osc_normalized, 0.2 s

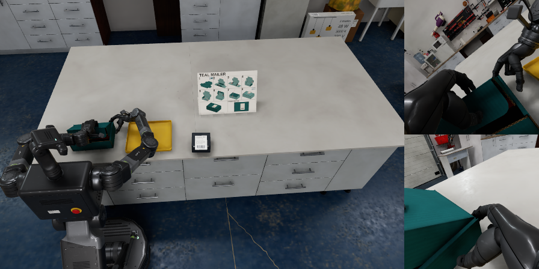R 597 -100 57, -38 64 -67, 86 52 0, 81, tips 15 -1 124, 24 96 125, 7 95 125, -10 40 66, -21 39 60. L 497 -24 150, 43 1 -90, -90 -2 -43, 44, tips 16 -18 124, 24 -77 125, 6 -77 125, -10 -41 60, -21 -41 55. Base. Camera -705 -598 1466, 65 -5 -76, -8 -100 0

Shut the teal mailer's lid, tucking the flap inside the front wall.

[-0.002, 0.002, -0.001, 0.000, 0.000, 0.000, -0.66, 0.000, 0.000, 0.000, 0.000, 0.000, 0.000, 0.000, 0.000, 0.000, 0.000, 0.000, 0.000, 0.000, 0.000, 0.000, 0.037, 0.001, -0.027, -0.009, 0.034, -0.006, 0.13, -0.005, 0.021, 0.004, 0.001, -0.006, 0.003, 0.000, -0.008, 0.000, 0.000, 0.000, 0.000, 0.000, 0.000, 0.000, 0.000, 0.000, 0.000]
